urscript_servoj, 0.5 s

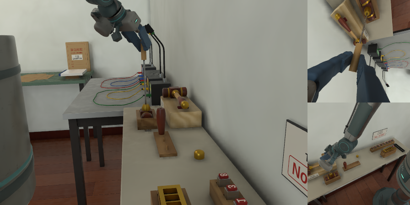R joints -6 43 112 26 -24 -14, 715 21 1111, 73 -11 -67, 15 99 1, 18. Torso joints 407. Base. Camera -140 -510 1155, 84 48 -24, 49 -87 -3
servoj([-0.0962, 0.7536, 1.9493, 0.4549, -0.4204, -0.2458])
rq_move(205)
set_torso([0.407])
set_base([0.000, 0.000, 0.0000])

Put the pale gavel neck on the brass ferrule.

servoj([-0.0960, 0.8927, 1.9097, 0.3748, -0.5114, -0.1569])
rq_move(221)
set_base([0.000, 0.000, 0.0001])
